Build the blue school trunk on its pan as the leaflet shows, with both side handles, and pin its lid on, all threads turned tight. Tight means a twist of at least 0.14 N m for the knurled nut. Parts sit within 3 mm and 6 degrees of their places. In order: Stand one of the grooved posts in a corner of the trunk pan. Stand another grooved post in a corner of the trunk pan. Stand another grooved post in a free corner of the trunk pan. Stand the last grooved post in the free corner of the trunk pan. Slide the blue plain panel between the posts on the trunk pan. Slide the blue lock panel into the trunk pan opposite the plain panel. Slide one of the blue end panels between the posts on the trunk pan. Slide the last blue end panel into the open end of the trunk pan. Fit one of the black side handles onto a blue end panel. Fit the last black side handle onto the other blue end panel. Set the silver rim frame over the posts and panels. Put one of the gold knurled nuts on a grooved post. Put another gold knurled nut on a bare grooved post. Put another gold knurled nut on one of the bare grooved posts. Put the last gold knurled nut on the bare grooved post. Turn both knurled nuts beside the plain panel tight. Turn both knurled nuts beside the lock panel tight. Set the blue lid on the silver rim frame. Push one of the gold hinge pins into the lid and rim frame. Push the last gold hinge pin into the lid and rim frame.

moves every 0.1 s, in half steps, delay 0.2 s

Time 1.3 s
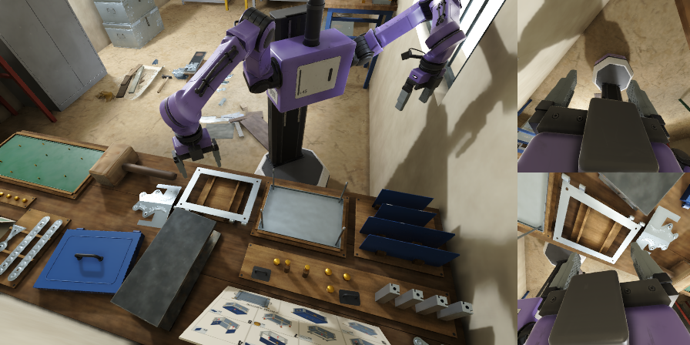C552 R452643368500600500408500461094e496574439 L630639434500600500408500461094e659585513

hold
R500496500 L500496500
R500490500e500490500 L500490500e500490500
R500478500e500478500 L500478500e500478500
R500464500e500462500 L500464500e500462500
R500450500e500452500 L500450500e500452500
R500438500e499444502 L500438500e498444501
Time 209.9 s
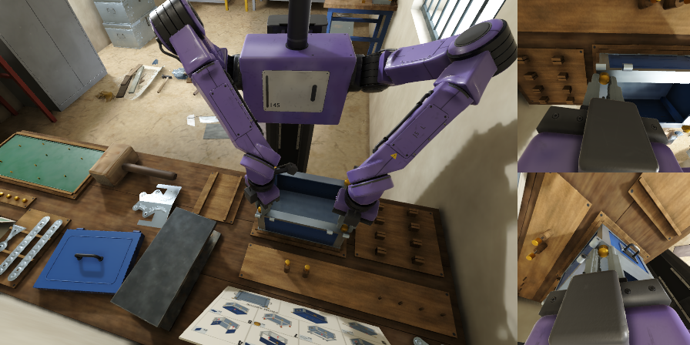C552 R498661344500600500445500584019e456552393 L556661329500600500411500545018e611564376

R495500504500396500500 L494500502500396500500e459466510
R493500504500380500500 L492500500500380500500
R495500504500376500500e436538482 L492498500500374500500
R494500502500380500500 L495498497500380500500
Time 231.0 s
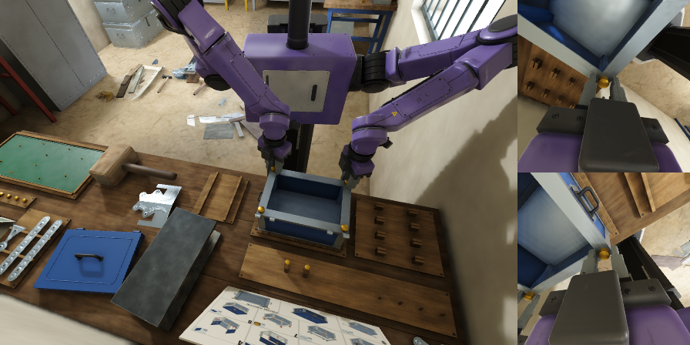C552 R508661381500600500416500554028e455544404 L566661366500600500470500596027e635567392

R499500498500354500500 L500498500500352500500
R500500500500352500500e437564457 L500498500500350500500e447442518
R500500500500360500500 L500498500500358500500
R500500500500398500500 L500500500500396500500
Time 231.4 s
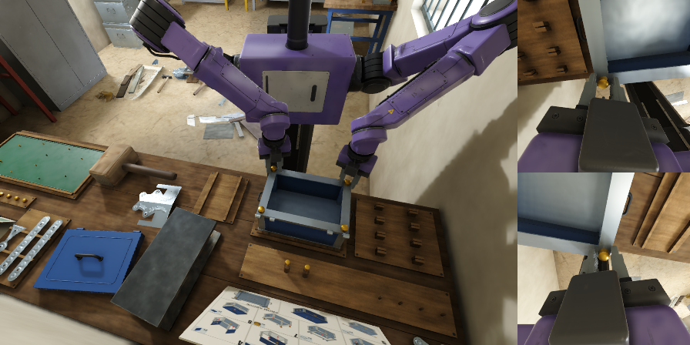C552 R507661381500600500403500477028e445552396 L565661366500600500411500546027e628559394

R499500498500448500473 L500500500500448500473
R500500500500522500500e506492505 L502500499500522500500e515514495
R502500499500582500500 L500500500500582500500
R502500499500624500500e543450531 L500500500500624500500e557556481
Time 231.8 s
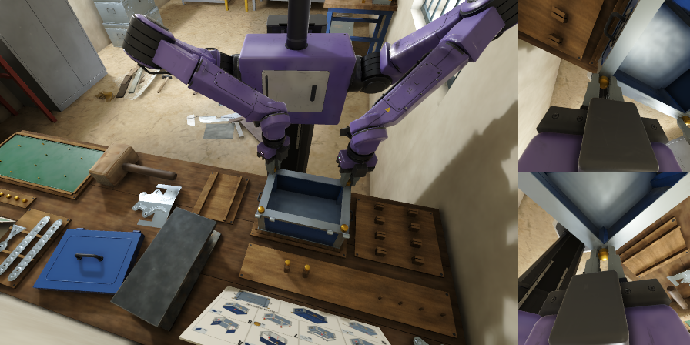C552 R507661381500600500427500431019e438560392 L565661366500600500400500494018e621551397

R502500499500642500500 L500500500500642500500
R502500499500648500500e561442542 L500500500501648502500e557564482
R500500500498650501500 L500500500501648502500
R500500500498650501500e569448548 L500500500501648502500e546562486
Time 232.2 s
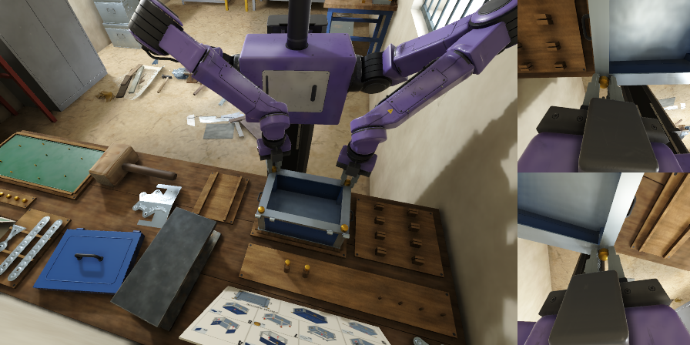C552 R507661381500600501403500478019e443553396 L565661366501600500411501546018e627558394

R500500500499642502500 L500498500500642500500
R500500500500604500500 L500498500500604500500
R500500500500552500510 L500498500500552500510
R500500500500478500509 L500498500500478500509e499498502
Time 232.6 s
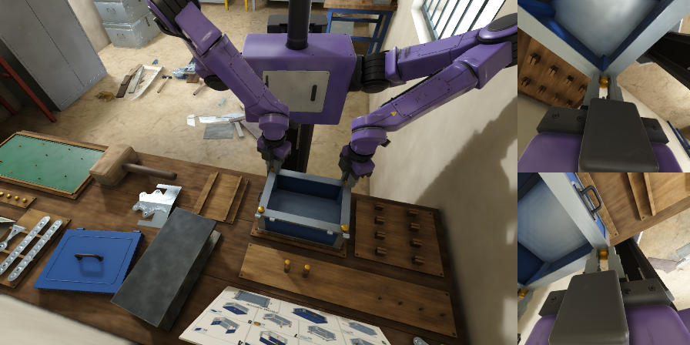C552 R507661381500600500422500563019e454545403 L565661366500600500481500598018e635567392

R498500501500416500500 L500498500500418500500
R498500501500376500500e438540456 L500500500500376500500
R498498499498358501500 L498500501500360500500e464448511
R499500498498354501500 L498500501500354500500
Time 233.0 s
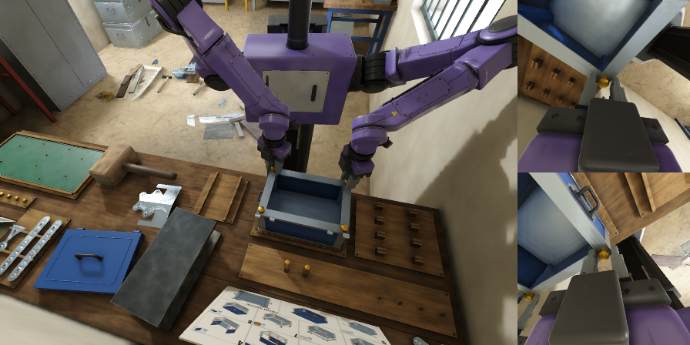C552 R507661381500600501416500554028e455544404 L566661366500600500471500596027e635568392

R499500498498352501500e436560455 L500500500500352500500e453444517
R502500499500352500500 L500500500500350500500
R499500498500360500500e445564463 L500500500500358500500e445446519
R499500498500398500500 L499500498500396500500
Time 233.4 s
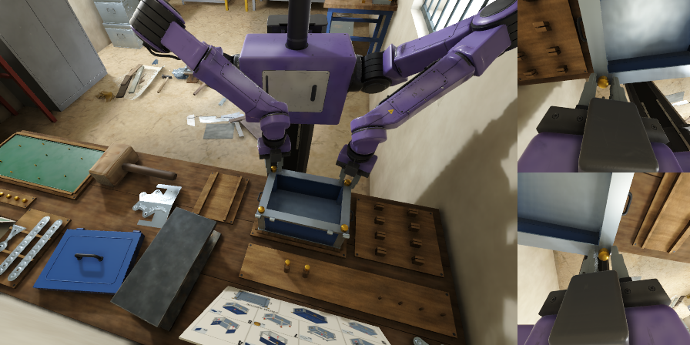C552 R507661381500600500401500487028e445552396 L565661366500600500416500554027e629559394

R498500499500448500473 L500500500500448500473
R500500500500522500500 L502500499500522500500
R502500501500582500500e529464518 L501500502501582502500e540536488
R502500499500624500500 L502500499501624502500
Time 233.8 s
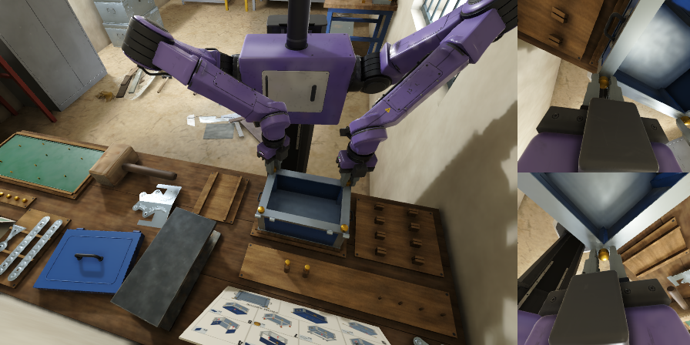C552 R507661381500600500427500432023e438560391 L565661366501600500400501495018e621552396

R502500499500642500500e553442536 L500498500501642502500e559562482
R502500499500648500500 L500498500500648500500
R500500500500648500500e566444545 L500498500500648500500e550562485
R500498500501648502500e571448547 L500498500500648500500
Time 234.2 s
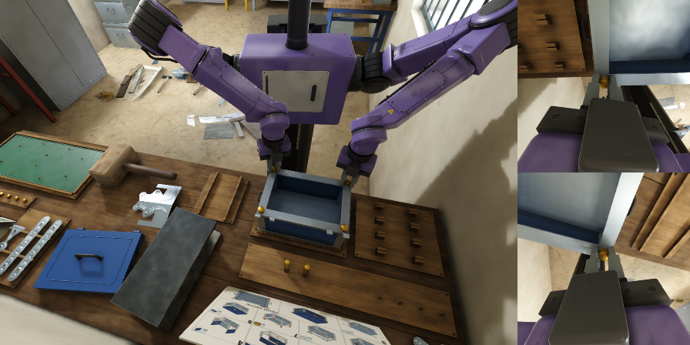C552 R507661381500600500401500488019e443554395 L565661366500600500416500555018e628558394

R500498500499642502500 L500498500500642500500
R500498500499604502500e553468536 L500498500501604502500
R500498500498552501510 L500498500501552502510
R500498500500478500509 L500498500500478500509
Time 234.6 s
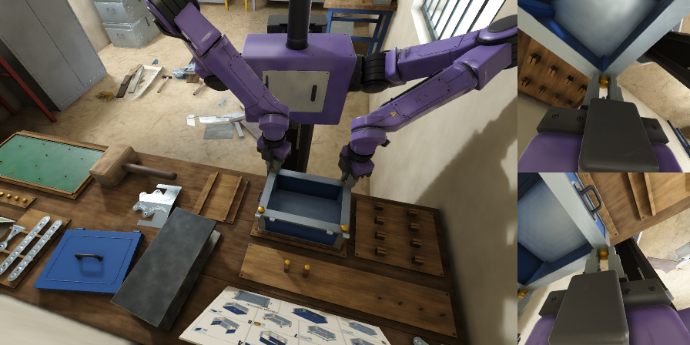C552 R507661381500600501422500563019e454545403 L565661366501600500481500598018e635567392

R498500501500418500500e458526471 L500500500500418500500e483472507
R498500501500376500500 L500500500500376500500
R498500499500358500500e431550452 L500500500500358500500e466450512
R499500498500352500500 L500500500500352500500
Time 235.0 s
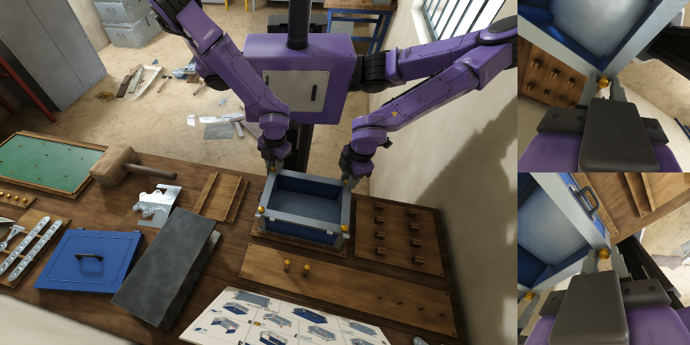C552 R507661381500600500416500554028e454545403 L565661366500600500471500596027e635568392

R499500498500352500500e436562455 L500500500500352500500e454444514
R499500498500352500500 L500500500500352500500
R500500500499360498500e447562464 L500498500500358500500e445446519
R500500500499398498500 L500498500500396500500
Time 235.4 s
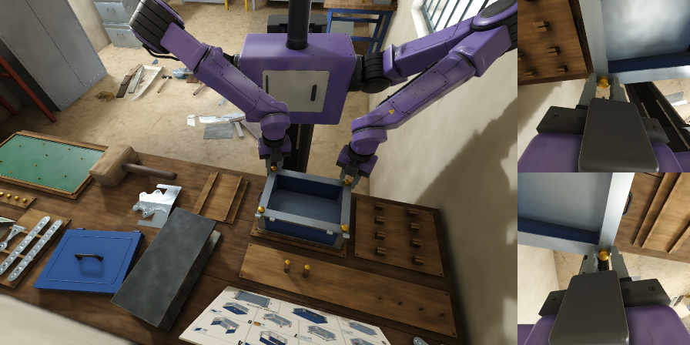C552 R507661381500600501403500477028e444553396 L565661366500600500411500545027e629559394

R500500500498450501473 L500498500500448500473
R500500500498522501500e507492504 L500500500500522500500
R502500499500582500500 L501500502500582500500
R502500499500624500500e542450529 L500500500500624500500e553554482
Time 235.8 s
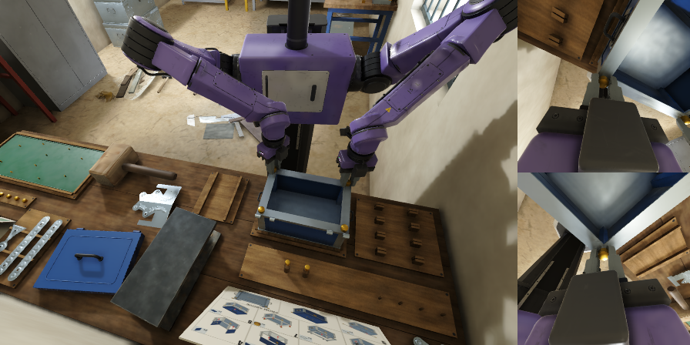C552 R507661381500600500427500432019e437560391 L565661366500600500400500494018e622552396

R502500499500642500500 L500500500500642500500
R502500499500648500500e563440541 L500500500501648502500
R502500499500650500500 L500500500501650502500
R500500500501650502500e571448547 L500500500501650502500e544562487
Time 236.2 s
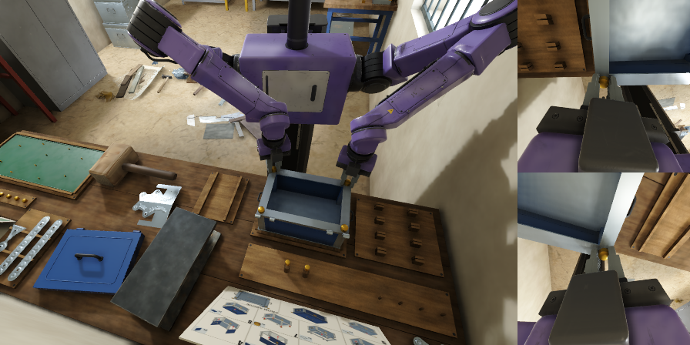C552 R507661381500600500403500478019e442554395 L565661366501600500411501546018e628558394

R500500500501642502500 L500500500500642500500
R500500500499604502500 L500500500500602500500
L500500500500558500500
R499500498498524501500 L500500500500524500500
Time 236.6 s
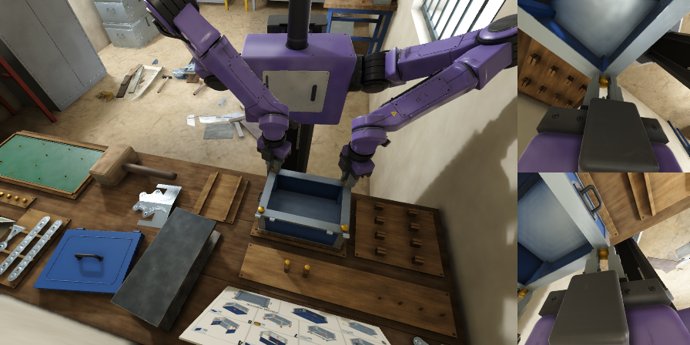C552 R507661381500600501422500563019e453545402 L565661366500600500481500598018e635567392

hold
hold
hold
hold
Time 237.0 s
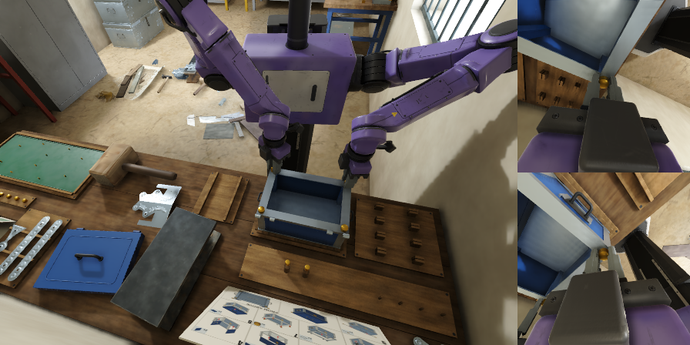C552 R507661381500600500434500575019e458543405 L565661366500600500498500600018e636570392

R500500500500454500510e469516482 L500500500500454500510e495490504
R500500500500408500509 L500500500500408500509
R500500500500370500500e432544454 L500500500500372500500e474460510
R498500499500358500500 L500500500500358500500
R498500499500354500500e431556452 L500500500500352500500e460446512
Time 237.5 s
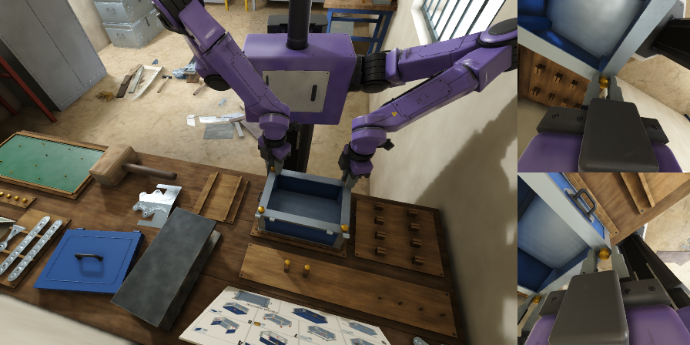C552 R507661381500600500421500562028e455545403 L565661366500600500480500598018e635568392

R499500498500352500500 L500500500500350500500
R500500500499352498500e439564458 L500500500500350500500e449442518
R500500500499360498500 L500500500500358500500
R500500500500398500500 L502498499500396500500
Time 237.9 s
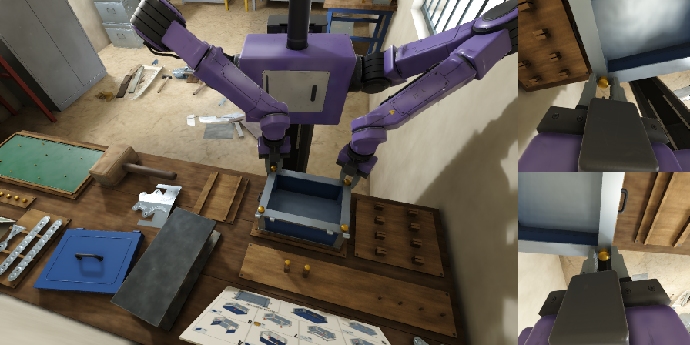C552 R507661381500600500401500487028e444553396 L565661366500600500416500554027e629560394

R500500500500448500473 L502498499500448500473
R500500500500522500500e505494503 L502498499500522500500e515512495
R502498499500582500500 L502500499500584500500
R502498499500624500500e542450529 L500500500500624500500e555556481
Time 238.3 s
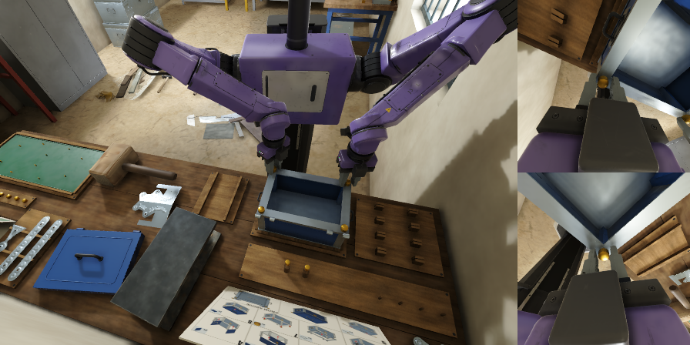C552 R507661381500600500427500432019e438560391 L565661366500600500400500494022e622552397

R502498499500642500500 L500500500500642500500
R500498500501648502500e558442541 L500500500500646500500
R500498500501648502500 L500500500500648500500
R500498500499648502500e568448546 L500500500501648502500e542560487
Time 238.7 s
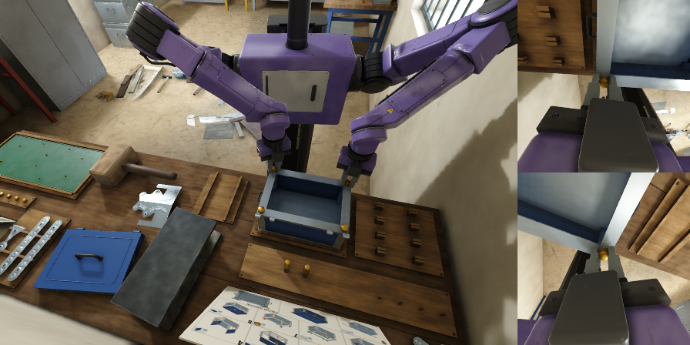C552 R507661381500600501402500478019e442554395 L565661366500600500411500546017e629559394

R500498500499642502500 L500500500500642500500
R499498498498604501500 L500500500500604500500
R499498498498552501510 L500500500500552500510e513522496
R498498499500478500509 L500500500500478500500
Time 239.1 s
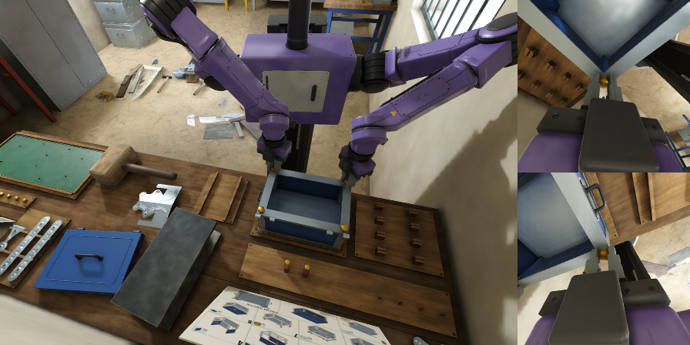C552 R507661381500600501412500547019e453546402 L565661366500600500463500593017e635568392

R498500501500418500500e458526471 L500500500500418500500
R498500501500376500500 L500500500500376500500e474458510
R498500501500358500500 L498500501500360500500
R499500498500352500500e433558453 L498500501500354500500e462448514
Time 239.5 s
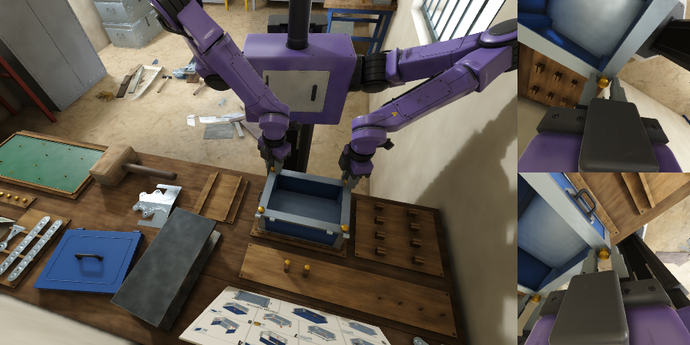C552 R507661381500600500421500561028e454545403 L566661366500600500479500598027e636568392

R500500500500352500500 L500500500500352500500
R499500498500352500500e442564459 L500500500500350500500
R499500498500360500500 L500498500500358500500
R499500498499398498500 L500498500500396500500e461460516
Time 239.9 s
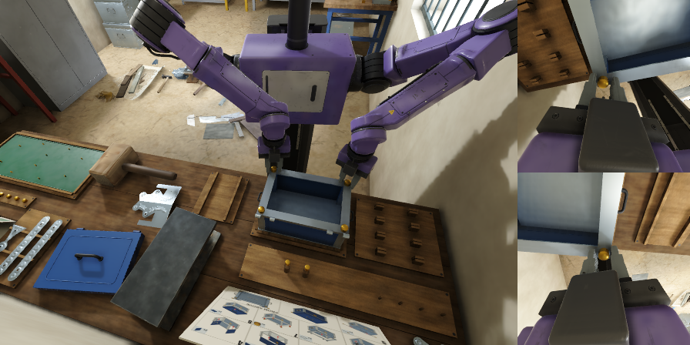C552 R507661381500600501401500487028e443553396 L565661366500600500416500555027e630560394

R500500500498450499473 L500498500500448500472
R501500502498522501500e505492503 L502500499501522502500
R502500501500582500500 L502500501501582502500
R502500499500624500500e544450526 L500500500501624502500e551552482
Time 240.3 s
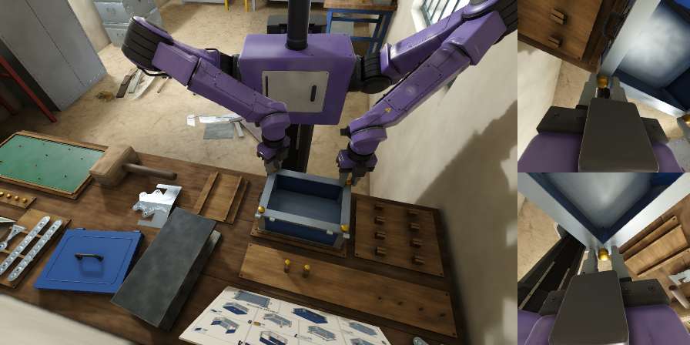C552 R507661381500600500427500432023e437561391 L565661366501600500400501495026e622553396

R502500499500642500500 L500500500500642500500
R502500499500648500500e560442540 L500500500500648500500e551564482
R500500500500650500500 L500500500500648500500
R500500500500650500500e568446546 L500500500501648502500
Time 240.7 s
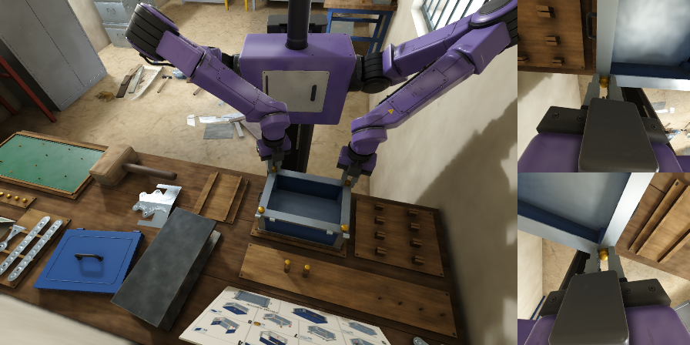C552 R507661381500600500405500468018e442555395 L565661366500600500407500537017e629559394

R500500500500642500500 L500500500501642502500
R500500500501604502500 L500500500501604502500
R500500500499552502510 L500500500500552500510e514522498
R500500500499478502509 L500500500500478500500
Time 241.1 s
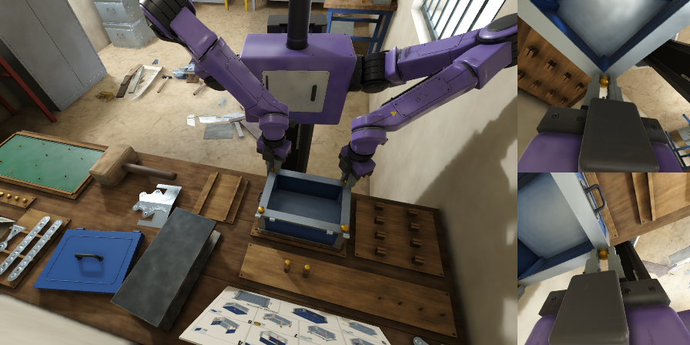C552 R507661381500600500412500548018e452546402 L565661366500600500463500593017e635568392

R500500500500416500500e458528471 L500500500500418500500
R498500501500376500500e434544455 L500500500500376500500e474458510
R498500499500358500500 L498500501500358500500
R498500499500354500500e431558452 L498500501500352500500e460446512
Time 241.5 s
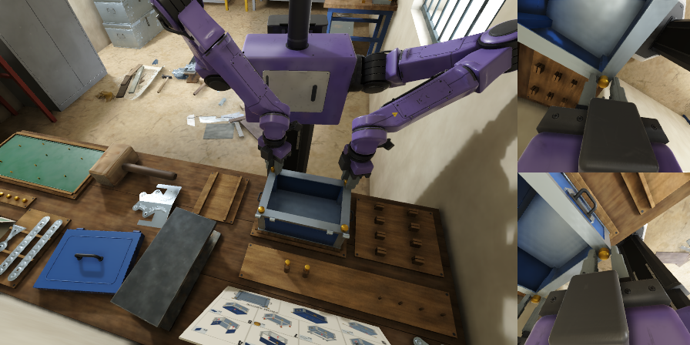C552 R508661381500600500421500561027e454545403 L566661366500600500479500598027e636569392

R499500498500352500500 L500500500500352500500
R500500500500352500500e440564460 L502500499500352500500e451442517
R499500498500360500500 L502500499500358500500
R499500498500398500500 L500498500500396500500
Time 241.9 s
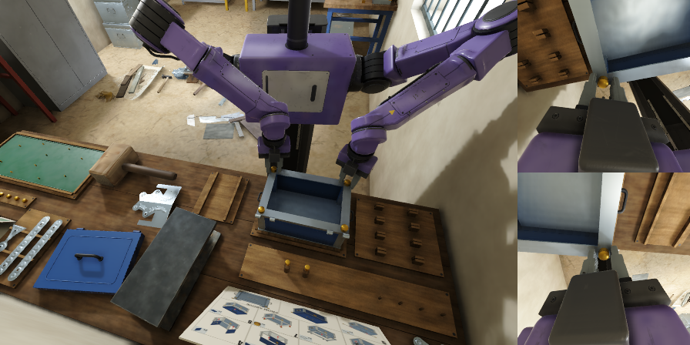C552 R507661381500600500401500487027e443554395 L565661366500600500416500554027e630560394

R499500498500448500473 L500498500500448500472e481482506
R500500500500522500500e505492503 L500498500500522500500
R502500501500582500500 L502500499500582500500
R502500499500624500500e540450529 L500500500500624500500e551554482
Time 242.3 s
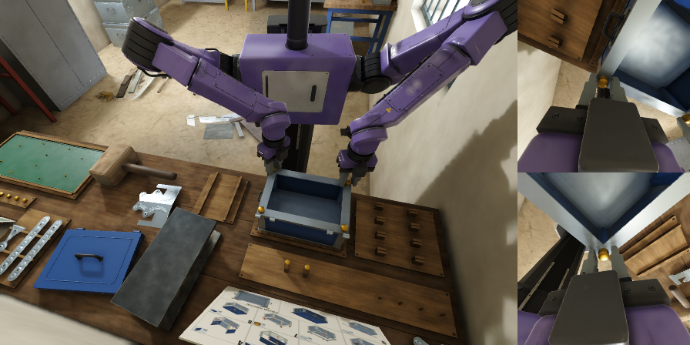C552 R507661381500600500427500432019e437561391 L565661366500600500400500494026e623553396

R502500499500642500500 L500500500500642500500
R500500500500648500500e557442541 L500500500501648502500e552564484
R500500500500650500500 L500500500501650502500
R500500500499648502500e567446547 L500500500500648500500e542560487
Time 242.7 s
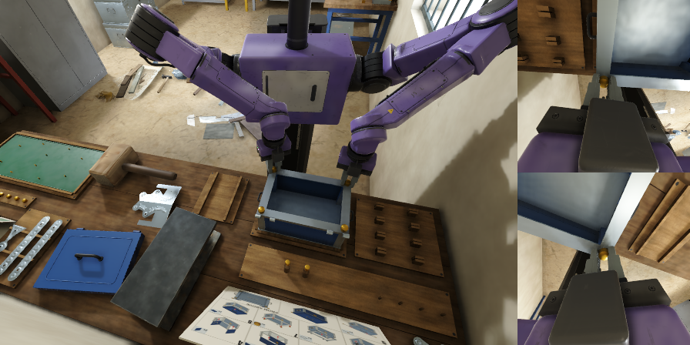C552 R507661381500600501403500478018e442555395 L565661366501600500411501546017e629559394

R500500500499642502500 L500500500500640500500
R500500500499604502500 L500500500500602500500
L500500500500560500500
R500498500500524500500
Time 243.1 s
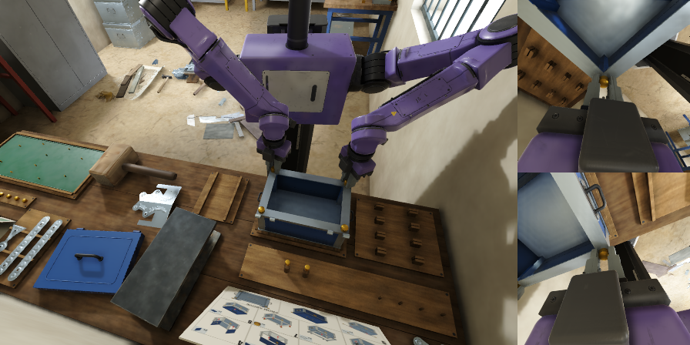C552 R507661381500600501417500556018e452546402 L565661366500600500472500596017e636569392

hold
hold
hold
R500498500500454500510e473514481 L500500500500454500510
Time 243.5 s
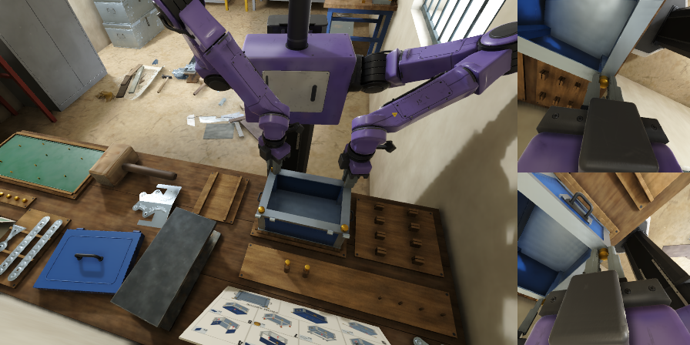C552 R507661381500600500434500575018e456544405 L565661366500600500498500600017e637571392

R500498500500408500509 L500500500500408500500e485472505
R500500500500370500500 L500500500500370500500
R498502499500358500500e431554452 L498500501500358500500
R498500499500354500500 L500500500500354500500
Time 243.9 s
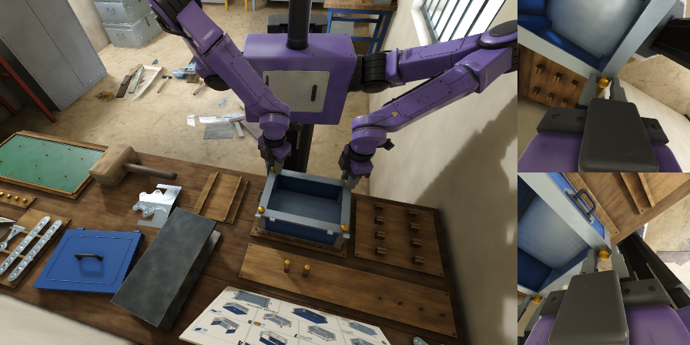C552 R508661381500600500421500562027e453545402 L566661366500600500480500598027e636569392

R500500500500352500500e435562457 L500500500500352500500e457444515
R500500500500352500500 L500500500500350500500
R500500500500360500500e450562465 L500498500500358500500e451446517
R500500500500398500500 L500498500500396500500
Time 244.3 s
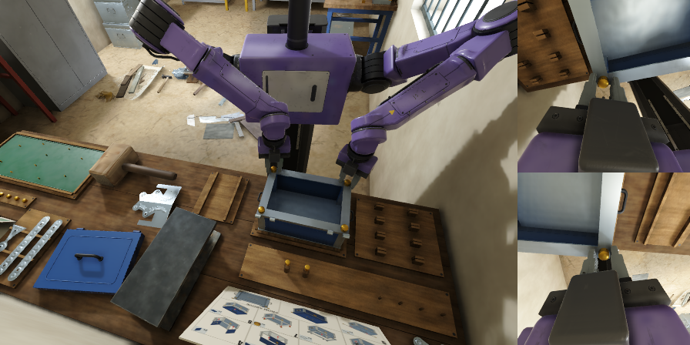C552 R507661381500600500401500487027e443554395 L565661366500600500416500554027e630561394

R500500500500448500473 L500498500500448500472
R500500500500522500500 L500500500500522500500
R500500500500582500500e527464519 L502500499501582502500e536536487
R502500499500624500500 L500500500501624502500
